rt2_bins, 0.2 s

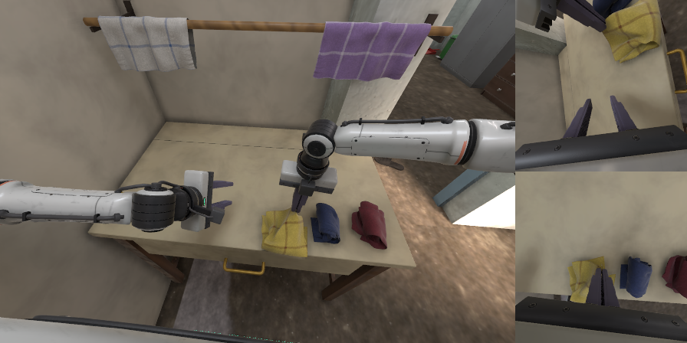R 460 -77 853, -1 4 -100, -10 -99 -4, 2. L 464 129 888, 65 -26 -72, -74 0 -67, 44. Base. Head 6 49. Camera 148 8 1358, 66 7 -75, 10 -100 0

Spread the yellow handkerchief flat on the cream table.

0 136 131 148 134 129 103 245 128 128 128 128 128 128 167 128 128 128 128 128
